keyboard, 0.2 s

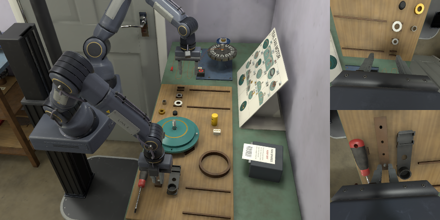R -85 917 664, 0 100 0, 99 0 -16, 17. L 56 811 1184, 0 100 0, -99 0 15, 60. Base. Camera 958, -4 66 75, 100 6 0

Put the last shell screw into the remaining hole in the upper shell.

R> f4
